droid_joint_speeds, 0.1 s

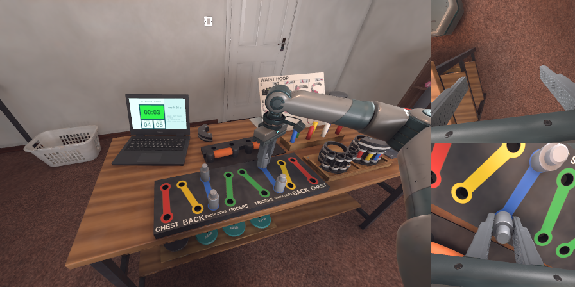R joints 92 58 -87 111 93 -94 30, 555 -335 55, 0 0 -100, -40 92 0, 31. L joints 12 111 2 108 114 -97 17, 401 570 224, 0 0 -100, 0 100 0, 128. Torso joints 501. Base. Head -15 36. Camera 138 -23 501, 78 -22 -59, -27 -96 0

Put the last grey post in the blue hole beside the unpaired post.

[-0.01, 0.00, 0.00, 0.00, -0.01, 0.01, 0.00, 1.00, -0.02, 0.01, 0.01, 0.00, 0.00, 0.01, 0.00, 0.00, 0.000, 0.000, 0.000, 0.00, 0.00, 0.00]
